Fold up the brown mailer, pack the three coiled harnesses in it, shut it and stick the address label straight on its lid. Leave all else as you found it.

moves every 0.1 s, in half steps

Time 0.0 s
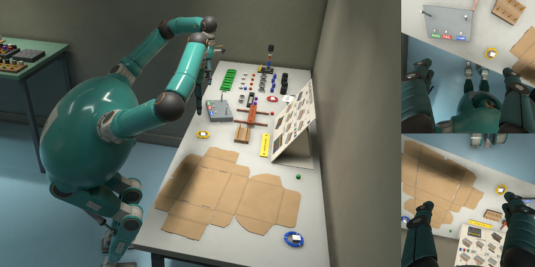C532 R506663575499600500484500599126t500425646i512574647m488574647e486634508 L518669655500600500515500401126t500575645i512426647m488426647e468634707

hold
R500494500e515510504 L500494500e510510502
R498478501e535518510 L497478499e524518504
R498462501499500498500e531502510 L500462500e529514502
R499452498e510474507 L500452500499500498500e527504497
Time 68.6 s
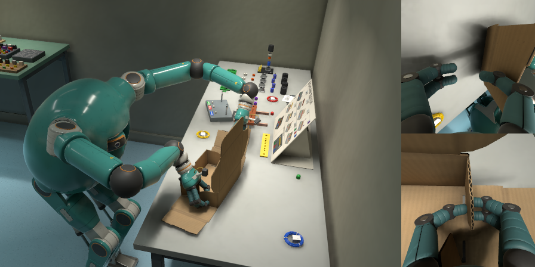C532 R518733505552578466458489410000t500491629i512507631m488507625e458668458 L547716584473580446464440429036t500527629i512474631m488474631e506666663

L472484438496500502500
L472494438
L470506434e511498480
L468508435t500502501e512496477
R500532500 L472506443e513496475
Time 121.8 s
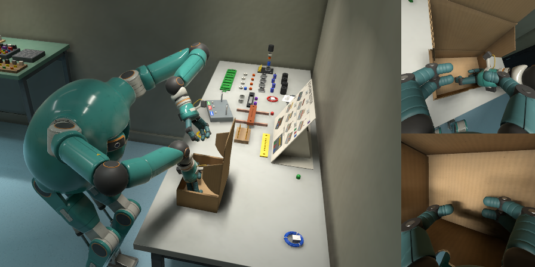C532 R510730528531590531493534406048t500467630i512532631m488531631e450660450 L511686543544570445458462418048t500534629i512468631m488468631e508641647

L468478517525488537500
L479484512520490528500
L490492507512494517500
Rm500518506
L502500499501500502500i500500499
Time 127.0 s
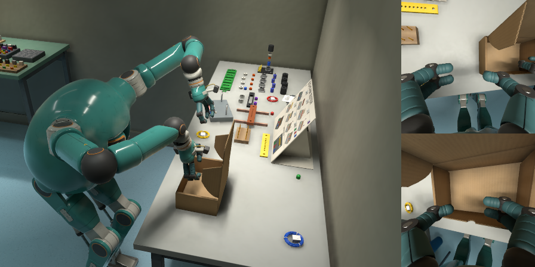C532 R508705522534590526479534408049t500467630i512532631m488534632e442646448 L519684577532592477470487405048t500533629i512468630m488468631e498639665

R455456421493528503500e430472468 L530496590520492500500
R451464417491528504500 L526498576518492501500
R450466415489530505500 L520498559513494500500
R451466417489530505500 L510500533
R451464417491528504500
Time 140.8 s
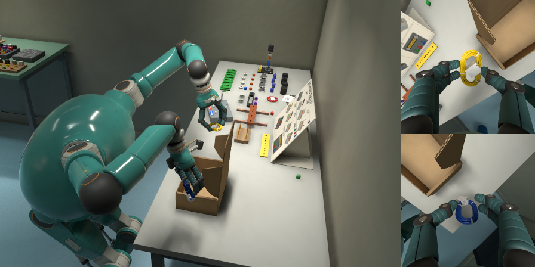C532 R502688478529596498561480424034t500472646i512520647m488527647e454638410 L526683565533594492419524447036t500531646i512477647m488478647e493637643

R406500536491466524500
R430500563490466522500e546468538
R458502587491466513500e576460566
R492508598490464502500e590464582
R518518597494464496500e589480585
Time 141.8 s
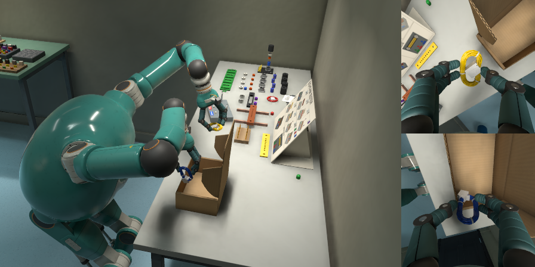C532 R500698512517598495595483475034t500472646i512520647m488527647e485634440 L526683566533594492419524447036t500531646i512477647m488478647e493637643

hold
R502500499
R500498500
hold
hold
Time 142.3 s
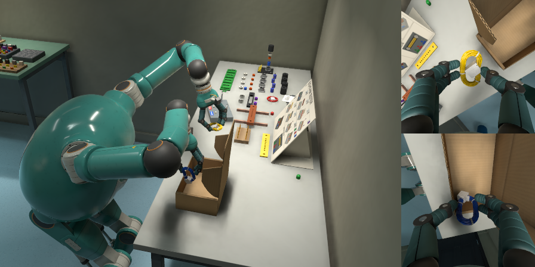C532 R501699513517598496596483477034t500472646i512520647m488527647e486635441 L526683566533594492419524447036t500531646i512477647m488478647e493637643

hold
hold
R500498500
hold
hold
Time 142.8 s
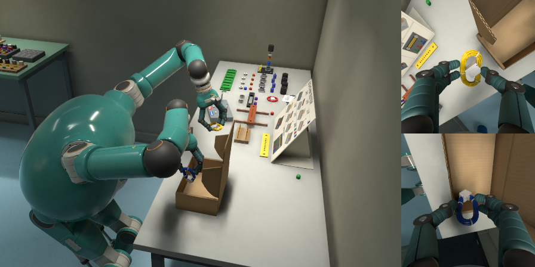C532 R501699513517598496596483477034t500472646i512520647m488527647e486635441 L526683566533594492419524447036t500531646i512477647m488478647e493637643

hold
hold
hold
hold
hold
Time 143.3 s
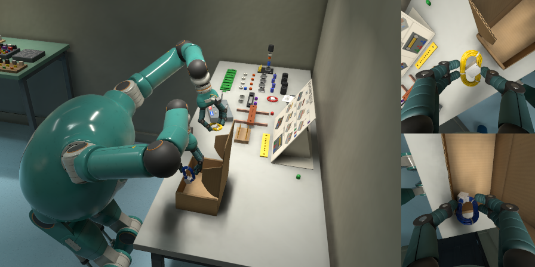C532 R501699513517598496596483477034t500472646i512520647m488527647e486635441 L526683566533594492419524447036t500531646i512477647m488478647e493637643

hold
hold
hold
hold
hold
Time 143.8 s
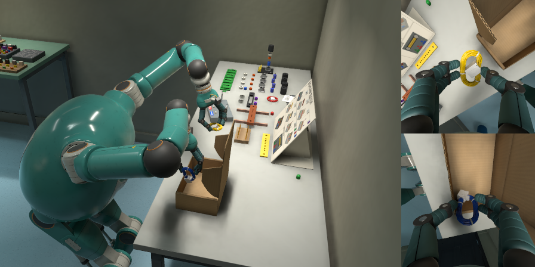C532 R501699513517598496596483477034t500472646i512520647m488527647e486635441 L526683566533594492419524447036t500531646i512477647m488478647e493637643

hold
hold
hold
hold
hold
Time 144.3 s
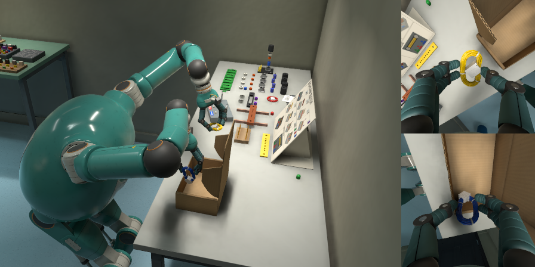C532 R501699513517598496596483477034t500472646i512520647m488527647e486635441 L526683566533594492419524447036t500531646i512477647m488478647e493637643

hold
hold
hold
hold
hold
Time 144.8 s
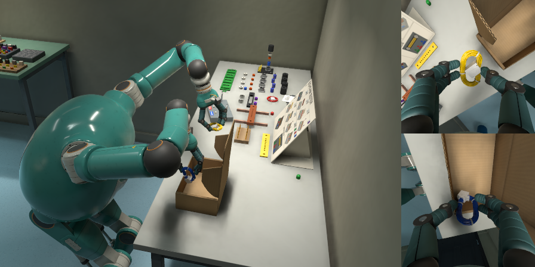C532 R501699513517598496596483477034t500472646i512520647m488527647e486635441 L526683566533594492419524447036t500531646i512477647m488478647e493637643

hold
hold
hold
hold
hold
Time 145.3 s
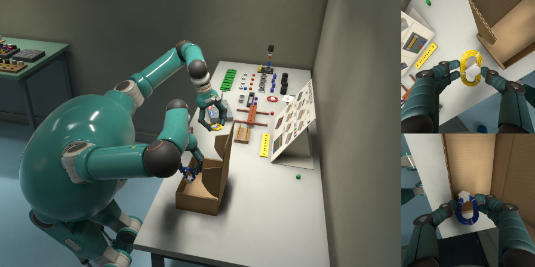C532 R501699513517598496596483477034t500472646i512520647m488527647e486635441 L526683566533594492419524447036t500531646i512477647m488478647e493637643

hold
hold
hold
hold
hold
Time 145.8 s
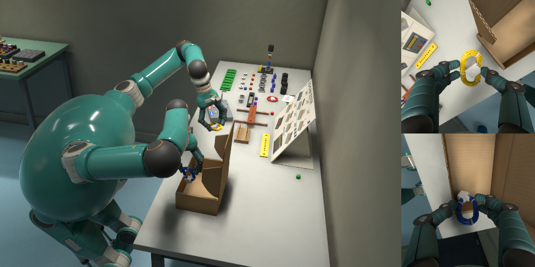C532 R501699513517598496596483477034t500472646i512520647m488527647e486635441 L526683566533594492419524447036t500531646i512477647m488478647e493637643

hold
hold
hold
hold
hold
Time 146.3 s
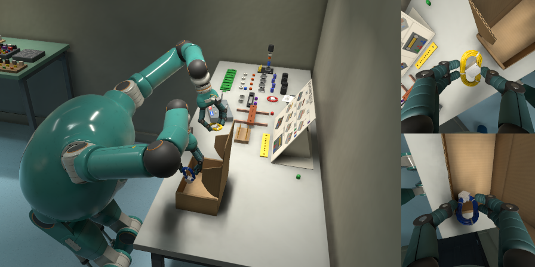C532 R501699513517598496596483477034t500472646i512520647m488527647e486635441 L526683566533594492419524447036t500531646i512477647m488478647e493637643

hold
hold
hold
hold
hold
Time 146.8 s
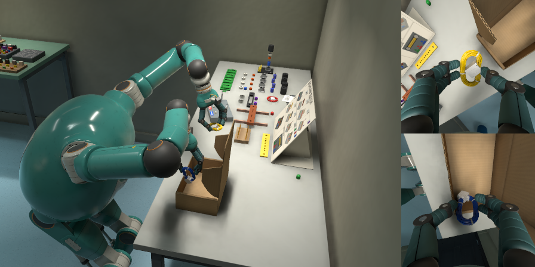C532 R501699513517598496596483477034t500472646i512520647m488527647e486635441 L526683566533594492419524447036t500531646i512477647m488478647e493637643

hold
hold
hold
hold
R513510500
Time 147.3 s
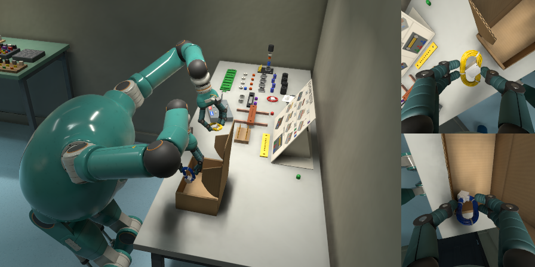C532 R501699513517598496596483477034t500472646i512520647m488527647e486635441 L526683566533594492419524447036t500531646i512477647m488478647e493637643

R529520500
R539532500
R543540498
R535544500
R521542502e512520508
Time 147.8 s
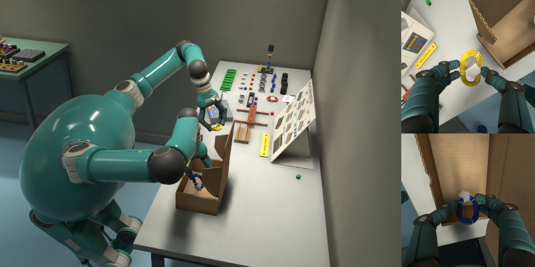C532 R510708513517599496596483477034t500472646i512520647m488527647e489641442 L526683566533594492419524447036t500531646i512477647m488478647e493637643

R510544502e510516507
R503544503
R500540500
R501534497
R500528491
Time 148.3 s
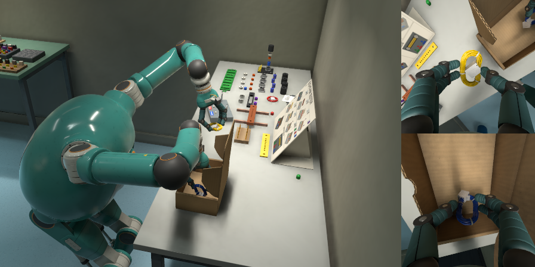C532 R512719514517598496596483477034t500472646i512520647m488527647e492646443 L526683566533594492419524447036t500531646i512477647m488478647e493637643

R500524489
R499522487
R499522487
R501520488
R502522490t500499500i500508500m500502500
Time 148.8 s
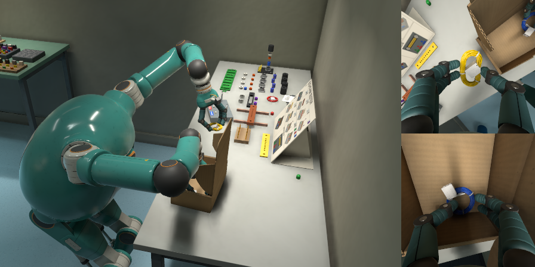C532 R512724511517598496596483477033t500473646i512520647m488525647e491650440 L526683566533594492419524447036t500531646i512477647m488478647e493637644

R501518493t500497500i500510500m500504500
R500512496t500496500
Rt500495500m500504500
R500500500t500494500
Rm500503500
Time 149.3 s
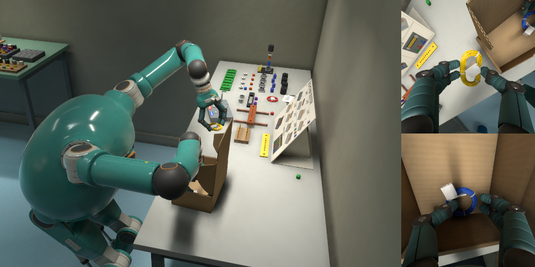C532 R512727510517598497596483477039t500473645i512529647m488529647e491651439 L526683566533594492419524447036t500531646i512477647m488478647e493637644

Rt500493501
hold
hold
R496494502t500494502
R495484502
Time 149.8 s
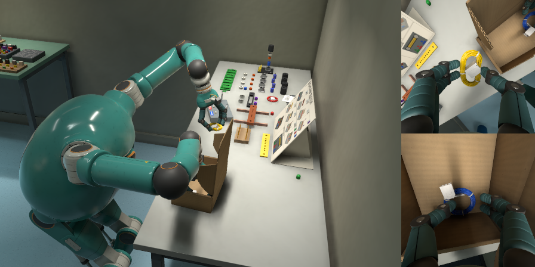C532 R511726510517599497596483477045t500467646i512530647m488530647e491651439 L526683566533594492419524447036t500531646i512477647m488478647e493637644

R491472509500502500500
R487460515500506500500t500501500m500499500
R485448520500508500500t500504499
R484440523500508500500
R479428521
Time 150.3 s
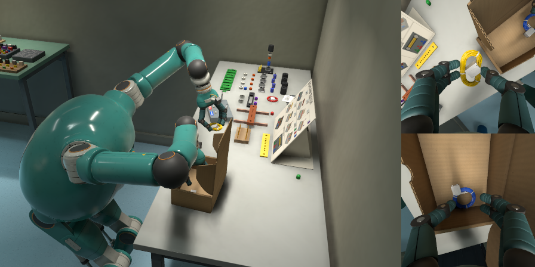C532 R508715514517598496595483472044t500468646i512530647m488530647e491645442 L526683566533594492419524447036t500531646i512477647m488478647e493637643

R470420516e486450513 L496500500500502500500
R448422515500502500500e481444511 L474500496503512501500
R427430509500504500500e477446508 L448500491508526503500
R424436486501510497500 L423500485511538506500
R429438460502516495500 L410502477514546507500
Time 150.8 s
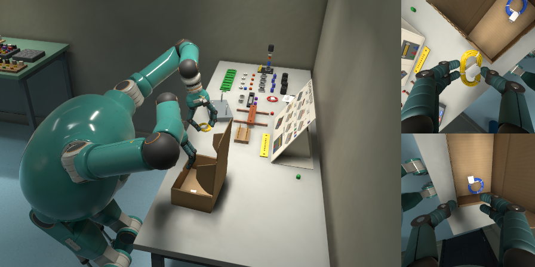C532 R494694516518598495593481468044t500469645i512530647m488530647e485631443 L515683564529595491410524463036t500531646i512477647m488478647e492636643

R443446433504520494500 L423514467516552506500
R464456415504522494500 L446526454517554508500
R494474404502522495500e419508409 L480542441515552509500e548502436
R517488398502520495500e418524412 L509554432513548509500e552514426
R527498395502520495500e418536416 L527558433512542508500
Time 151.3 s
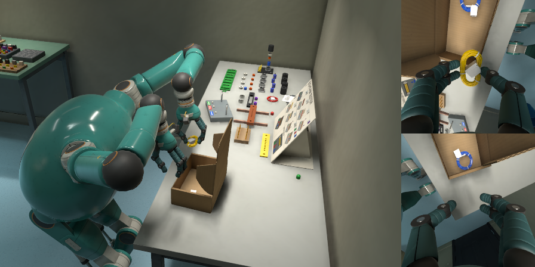C532 R488684490524597494583476449044t500469645i512530647m488530647e465630422 L505693549518598494403519516036t500531646i512477647m488478647e502636629

R532500396502520495500 L536556440509534505500
R532500396503520492500 L537542461505520502500
R531500398503520488500 L534528482
R531500398501520488500 L520512495
R530498401500518491500 L506504499
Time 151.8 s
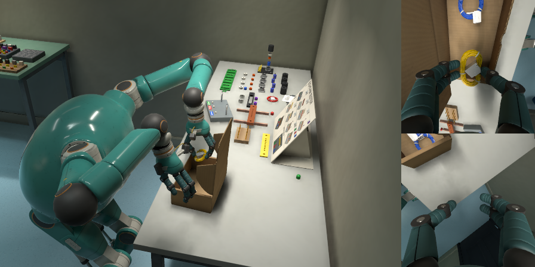C532 R496685465530595492571473435044t500469645i512530647m488530647e442641405 L512701542516599495406516529036t500531646i512477647m488478647e509642619

R526500413501516493500 L500500500499500498500
R520500434501514493500 L500500500
R510500465
R504500489
hold
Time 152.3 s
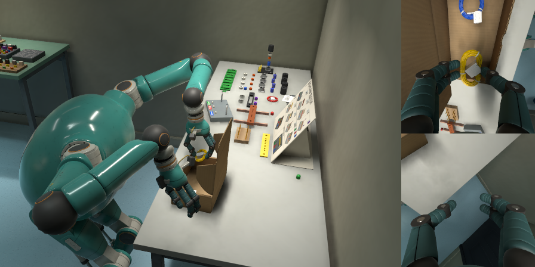C532 R500685450533594490563470429044t500469645i512530647m488530647e431645402 L513701542517598495406517529036t500531646i512477647m488478647e509642619

hold
L510514498
L518528496
L515542495
L511550495
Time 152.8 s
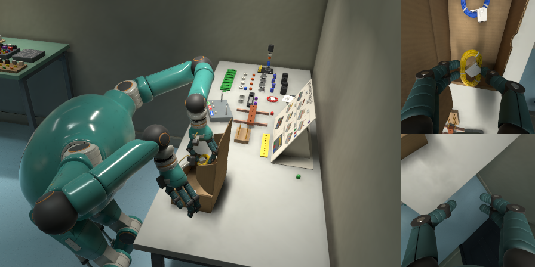C532 R500685450533594490563470429044t500469645i512530647m488530647e431644402 L515708541516599495406517528036t500531646i512477647m488478647e511646619

L506554499
L503552501
L500548500e505518498
L501544502
L503536503
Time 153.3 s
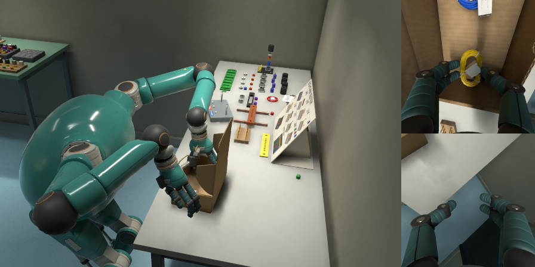C532 R500685450533594490563470429044t500469645i512530647m488530647e431645402 L516721541517598495406517529036t500531646i512477647m488478647e513652618

L506530504
L506524504
L506516504
L503510503
hold
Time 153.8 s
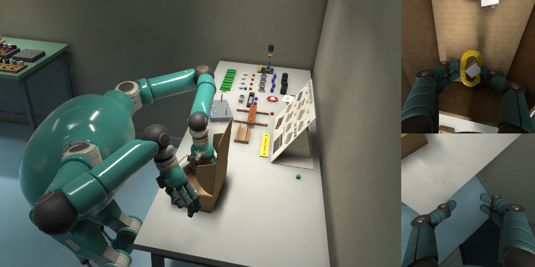C532 R500685450533594490563470429044t500469645i512530647m488530647e431645402 L518726542516599495406517528036t500531646i512477647m488478647e513656619

L500500500
hold
Lt500499500
Lt500502500i500496500m500495500
L503500501t500510500i500485500m500485500
L503500503t500514500i500479500m500479500
L503500503t500513499i500481499m500481499
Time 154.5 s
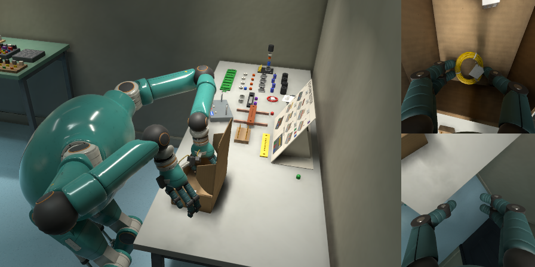C532 R500685450533594490564470429044t500469645i512530647m488530647e431645402 L518726542517598495406517528056t500539646i512466647m488466647e513656619

L503500503m500488499
Lt500503500i500495500m500495500
L503500501m500499500
L500498500
L497486497
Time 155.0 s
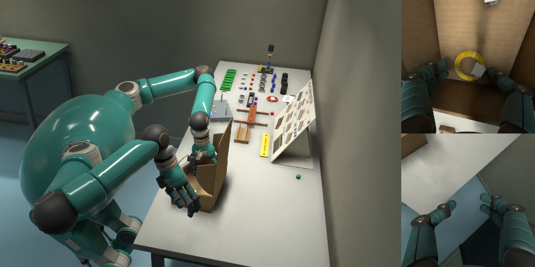C532 R500685450533594490563470429044t500469645i512530647m488530647e431645402 L519726543517598495406517528075t500547645i512454647m488455647e513656619

L493472494
L488458492
L488448492
L491430495
L489418500e485452507
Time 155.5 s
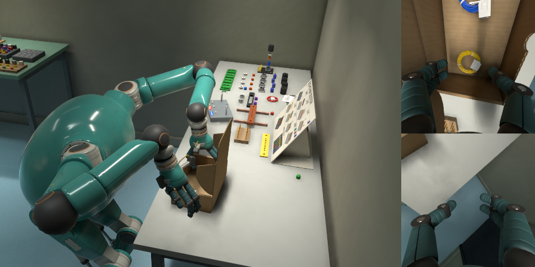C532 R500685450533594490563470429044t500469645i512530647m488530647e431645402 L516714541517598495406518529075t500547646i512455647m488455647e512649619

L467416510e480448509
L446420520498496501500e475452518
L441428535494480501500e467456535
L451434551490464502500
L467446559487452501500
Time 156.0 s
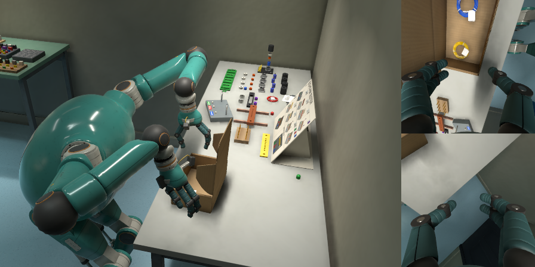C532 R500685450533594490564470429044t500469645i512530647m488530647e431645402 L504693548517598493403518514075t500547646i512455647m488455647e504637627

L483456558486444502500
L496464559485442500500
L507472558485442500500e448496565
L522480558483440501500e446502564
L535488559483438501500
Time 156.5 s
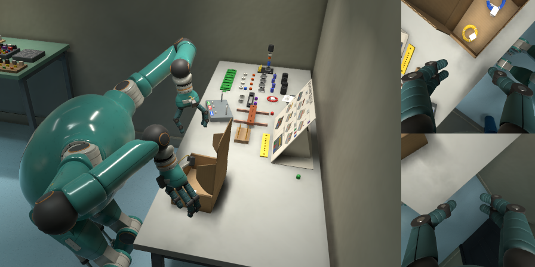C532 R500685450533594490564470429044t500469645i512530647m488530647e431645402 L504683564522597489410516459075t500547646i512455647m488455647e490635645

L545494556483438501500
L552498556485438500500
L554500557485438500500
L555500558485438500500
L557500558482438499500
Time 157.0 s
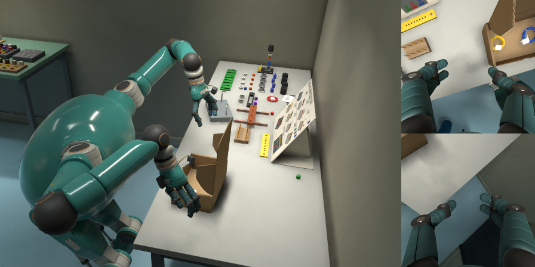C532 R500685450533594490563470429044t500469645i512530647m488530647e431645402 L518682580528595488448505415075t500547646i512455647m488455647e480640657

L553502553484440499500
L545502546487450500500
L536500536489460500500
L520500520496478500500
hold
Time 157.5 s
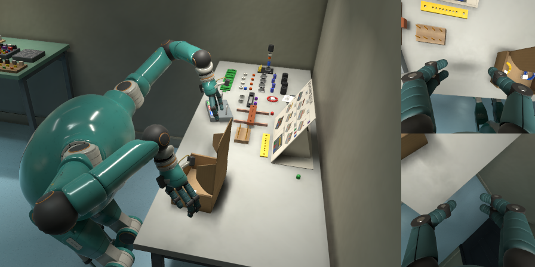C532 R500685451533594490563470429044t500469645i512530647m488530647e431645402 L529683590532594490487494401075t500547646i512455647m488455647e475643661

hold
hold
hold
B499503497
B498507494
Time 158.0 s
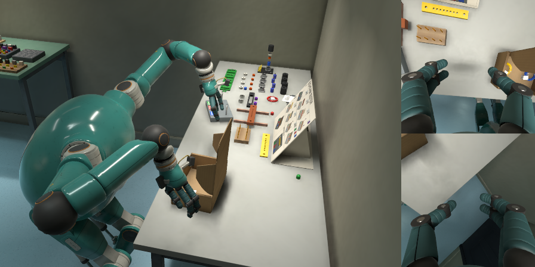C532 R500685450533594490563470428044t500469645i512530647m488530647e431645402 L529683590532594490486494401075t500547646i512455647m488455647e475643661

L499500503 B496510491
B495513488
B494517485
B493520482
B492522480
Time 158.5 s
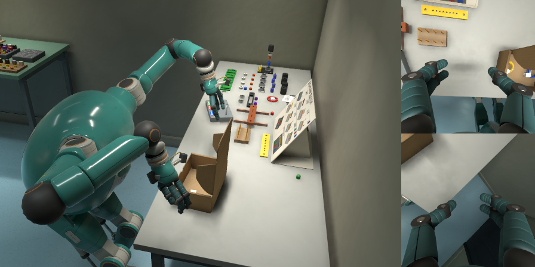C532 R493685455532594488559470425044t500469645i512530647m488530647e422645409 L530683593532594488481494402075t500547646i512455647m488455647e480643666

B492525477
B491528475
B490530473
B489532471
B488534469
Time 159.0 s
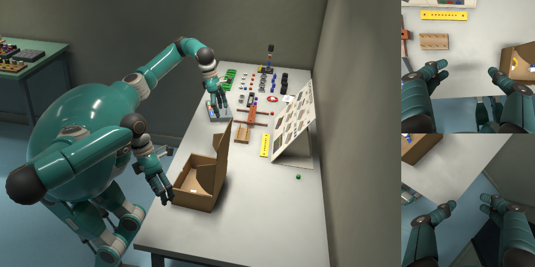C532 R481685463531594485551470419044t500469645i512530647m488530647e407645424 L532683597530594485471494404075t500547646i512455647m488455647e489643674

B488536467
B488537466
B487538465
B487539465
B487540465
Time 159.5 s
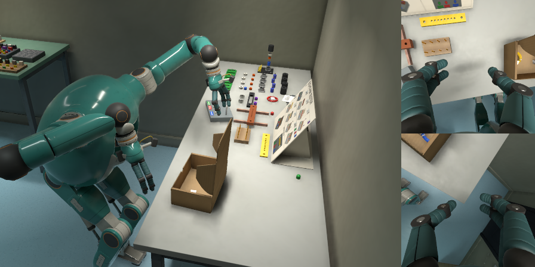C532 R467685476529594481540470413044t500469645i512530647m488530647e388645446 L534683601528594481459494409075t500547646i512455647m488455647e502643683

B487540464
B487539464
B487539465
B487538465
B487537466
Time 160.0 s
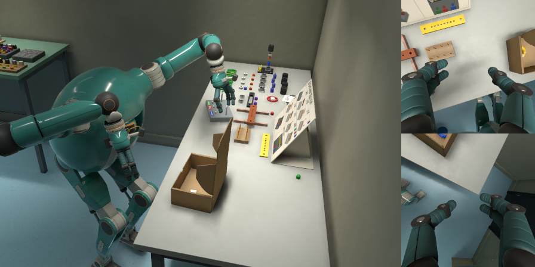C532 R454685490526594477528470409044t500469645i512530647m488530647e372645472 L538683606525594478447494415075t500547646i512455647m488455647e517643691

B488536468
B489535469
B489533470
B490530472
B490528474
